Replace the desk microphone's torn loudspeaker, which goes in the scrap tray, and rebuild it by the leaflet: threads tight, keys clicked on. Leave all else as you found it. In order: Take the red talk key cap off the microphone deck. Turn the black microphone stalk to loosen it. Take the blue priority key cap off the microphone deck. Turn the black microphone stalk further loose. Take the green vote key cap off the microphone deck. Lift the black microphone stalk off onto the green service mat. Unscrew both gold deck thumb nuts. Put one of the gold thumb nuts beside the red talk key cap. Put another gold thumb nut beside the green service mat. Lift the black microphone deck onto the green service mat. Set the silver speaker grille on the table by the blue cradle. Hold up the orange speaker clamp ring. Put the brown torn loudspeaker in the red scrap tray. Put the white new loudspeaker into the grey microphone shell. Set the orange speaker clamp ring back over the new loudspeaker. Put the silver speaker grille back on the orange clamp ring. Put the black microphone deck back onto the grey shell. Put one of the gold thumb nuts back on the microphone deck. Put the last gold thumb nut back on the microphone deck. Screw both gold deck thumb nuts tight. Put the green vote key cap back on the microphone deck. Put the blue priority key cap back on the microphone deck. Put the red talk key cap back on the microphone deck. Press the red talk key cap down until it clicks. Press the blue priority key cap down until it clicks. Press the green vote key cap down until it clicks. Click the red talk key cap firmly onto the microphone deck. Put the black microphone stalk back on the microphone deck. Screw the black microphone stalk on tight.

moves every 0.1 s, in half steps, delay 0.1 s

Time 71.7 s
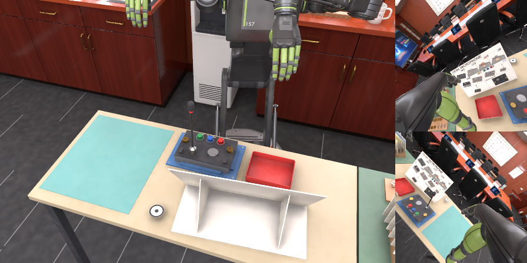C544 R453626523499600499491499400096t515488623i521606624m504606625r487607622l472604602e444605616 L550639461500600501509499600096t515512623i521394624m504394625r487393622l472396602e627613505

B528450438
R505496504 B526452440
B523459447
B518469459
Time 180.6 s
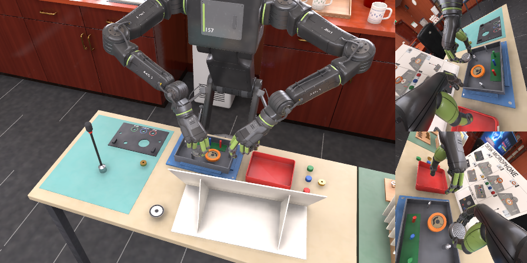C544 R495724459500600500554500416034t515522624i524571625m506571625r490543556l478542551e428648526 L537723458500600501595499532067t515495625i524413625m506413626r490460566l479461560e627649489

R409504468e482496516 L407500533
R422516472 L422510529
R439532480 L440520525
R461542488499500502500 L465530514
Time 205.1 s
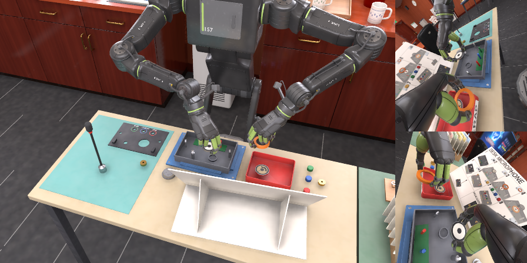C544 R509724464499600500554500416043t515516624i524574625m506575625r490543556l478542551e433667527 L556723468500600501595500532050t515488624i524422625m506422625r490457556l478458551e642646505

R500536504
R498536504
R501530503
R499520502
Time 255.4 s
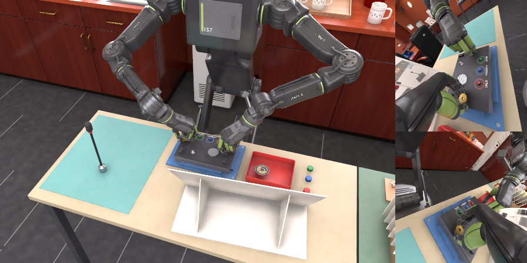C544 R485732481500600501600500505017t515532624i524563625m506564625r490542556l478541551e423673539 L528732468501600501597499523016t514469624i524437626m506439625r490459557l478459552e621656487

R500498504500558500500e472496531 L501498503500560500500t502488497r499499499l500499499e475496484
R500498504500560500500t501509498 L501498503500560500500t501489498m500504499
R501498503498564499500t502510497m500494498e486518535 L501498503500566500500t501488497m500505498r500499499
R501498503500574500500t502511497i499497499m500493498e502556547 L501498503500576500500t501489497r500499499
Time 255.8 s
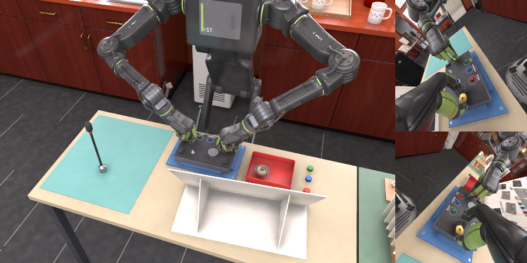C544 R485732482499600500592501462017t514531624i524563625m506564625r490543556l478542551e416672546 L528732468500600501598500479016t514469624i524437626m506439625r490458556l478458551e616655484

R501498503500584500500t502512497i499496499e525586554 L499500502500584500500t501491497m500505498
R499498502500592500500e539588547 L499500502500592500500t501492498i499507498m500504499r500499500
R500498500500598500500 L501498503500598500500t501491498i499507498
R500498500500606500500 L501498503500604500500t502488497i499508498
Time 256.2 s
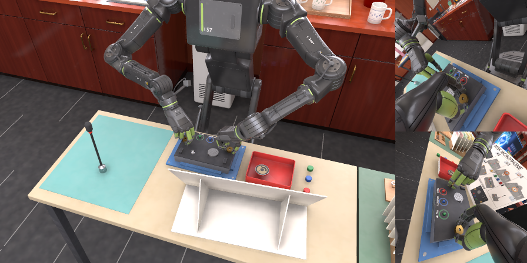C544 R485732482500600501561501421017t515532624i524563625m506564626r490543556l478542551e420687557 L528732468500600501574501432016t514470624i524438626m506439625r490457556l478458551e604659479

R500498500499612502500 L501500503498610499500t502489497i499507498e399494479
R500498500501618503500 L501498503498614499500
R500498500502620501500 L501498503499618497500
R500498500501610503500t501507498i499498499m500496498e603526456 L499498502501608498500t501493498i499504499m500502499e422490496
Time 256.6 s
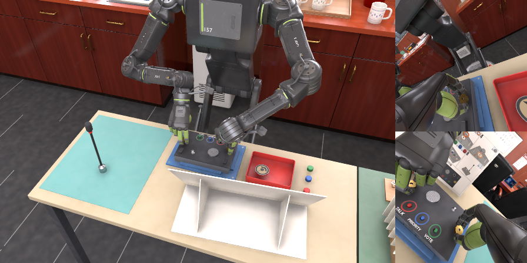C544 R486733482500600501475501403017t515531625i524563625m506564626r490543556l478542551e437701556 L528732468499600500491500400016t514470625i524438626m506439625r490457556l478458551e584658475

R502498501501586503500t500502500i500499500m500499500 L500498500501584498500t500499500i500501500m500501500
R502498501501558503500t500499500i500502500m500502500 L500498500498556499500t500502500i500498500m500498500
R501498503504528502500t500497500i500505500m500504500 L501498503498528499500t500504500i500497500m500496500
R501500503504508502500t501494499i500508500m500507499r500499501l500499501 Lt500508500i500492500m500492500r500501501l500501501
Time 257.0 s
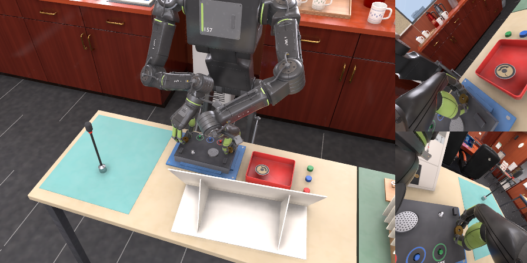C544 R486732482500600500421500439019t515529625i524563625m506564626r490543556l478542551e455706550 L528732468500600501433501426018t514471625i525436626m506438626r490457556l478458551e572657475

Rt500493500i500507501m500505500r500497503l500500503 L499498502t500506500i499493500m500491500r500500503l501503503
R499498502500484500500t500496500i500502501r500498506l500499504 L499498502500482500500t501503500i499496499m500495500r500502506l500501504
R499498502500442500500r500499504l501497504e437486517 L499498502500442500500t501500500r500501503l501502504e522506500
R498498504500406500500r500500503l501498505 L501498503500406500500t501499500m500501500r500502506l501501505
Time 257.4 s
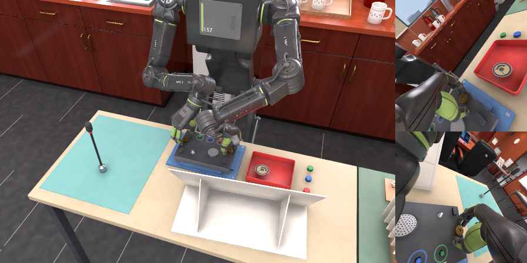C544 R486733482499600501422500438032t515523625i524571626m506570625r490540559l478541554e455706550 L528732468500600501434501425033t514477625i524429626m506429625r490458559l478460553e572657475

R498498504500388500500m500499500r500500502 L501498503499388502500r500501505
R500498504500382500500r500500502e390450532 L501498503499384502500l500500504e588510506
R501496503498382499500r500500502l500500502 L501498503500384500500l500500502
R501496503499386497500r500500502 L502498501500386500500e596498517
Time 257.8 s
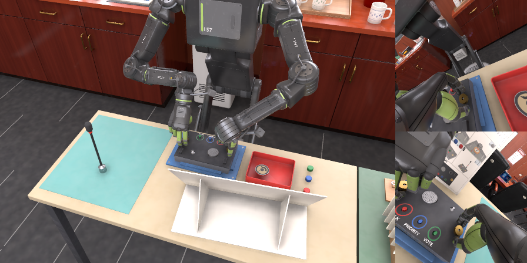C544 R486733482498600502488501401031t515523625i524569626m506570626r490540563l479539558e433698556 L528732468500600500506500400031t515477625i524430625m506430625r490460565l479461558e587659476

R499498502501396498500r500500502 L502498501499396502500
R497496501499406497500r500500502 L502496501499406502500
R497496501499412497500e474442470 L501498503499412502500i500501500
R498496499499416497500 L501498503499416502500e560478522
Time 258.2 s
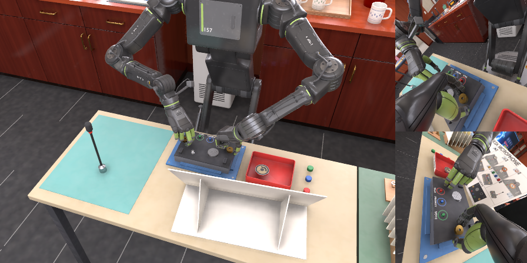C544 R486733482498600501562502422031t515523625i524569626m506570626r490540565l478539560e419685555 L528732468501600501575499434031t515477625i524430625m506430625r490460566l479461559e606659480

R498496499501418498500 L501498503499418502500
R500498500501426498500 L501498503499428502500e532470511
R500496500499438497500 L500496504499438502500
R500496500500444500500 L500498504500442500500e522494510
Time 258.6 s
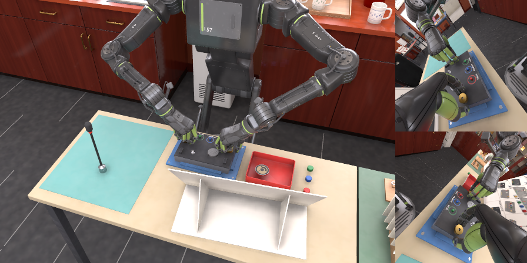C544 R485732481499600500596501471031t515523625i524569626m506570626r490540566l478539560e420678547 L528732468501600501599499488031t515477625i524431625m506430625r490460566l479461559e617653484

R499498502500444500500 L499498506500444500500e522530519
R501498503500438500500 L500498504500440500500e524558529
R501498503500432500500 L499498502500430500500e517578535
R502498501499426502500 L500498500498424499500
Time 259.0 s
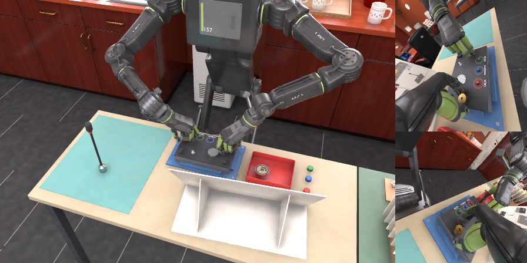C544 R485732481500600500599500515031t515523625i524569626m506570626r490540566l478539560e426676539 L528732469501600502595499531031t515477625i524431625m506430625r490460566l479461559e622658488

R500500500499416502500 L500498500498416499500
R499500502500406500500e570468436 L497498501498404499500
R499498502500396500500 L497498501498394499500
R500496500499388502500 L497498501498386499500
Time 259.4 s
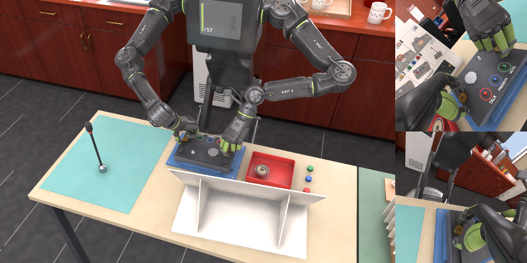C544 R486733481500600500571500570031t515523625i524569626m506570626r490540566l478539560e438672526 L528732469500600502558498582031t515477625i524431625m506430625r490460566l479461559e619672492

R501498503499392502500t500506500i500494500m500495500 L496498503498392499500t500494500i500504500m500505500
R498498504499414502500e552468469 L497498505499414497500e416546496
R498498504499442502500t500506500i500494500m500494500 L497498505500442496500t500494500i500504500m500505500
R497498501499472502500t500505500i500494500m500494500 L497498505499472497500t500495500i500505500m500506500
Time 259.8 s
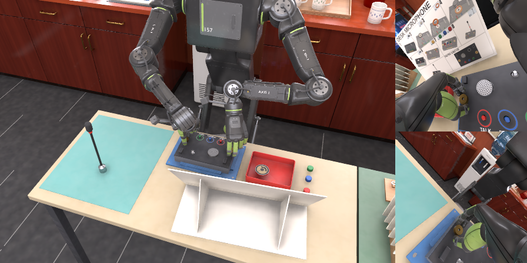C544 R486732481501600500503500600023t515527625i524565626m506566626r490540566l478539560e453666517 L528732468499600501485499599024t515473625i524433625m506434626r490460566l479461559e602685492

Rt500505500i500493500m500494500 L498498504t500500499m500505500
Rt500503499i500497499m500498499 L499498502501500498500i500505500m500506500
Rt500507498i499496498m500497498r500500499l501500499 Lt500494499i500501500m500502499
R499500502t501511496i498494497m500495497r500500497l501500497 Lt501489498i499502499m500503498r500500498l500500498
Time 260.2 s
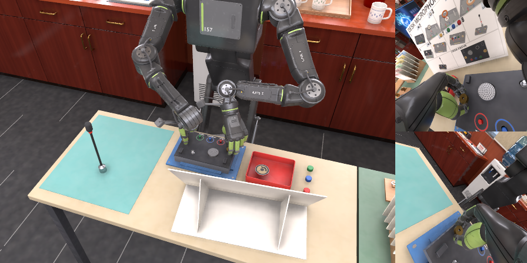C544 R486732481500600500490500599018t515529625i524562627m506563626r490540566l478539560e454665516 L528732468500600501473499596019t515472624i524437626m506438626r490460566l479461559e598687492

Rt501512496m500494497 Lt502485496i499504498m500504497r500500497l501500497
Rt500509497i499494498m500495498r500500497l501500497 Lt502487496m500505497
R499498502500504500500t500507498i499495498r500500497l501500497 L499498502500504500500i499506498m499506497r500500497l501499497
R499498502500536500500m500496499e487500505 L498498499500536500500t502488497r500500497
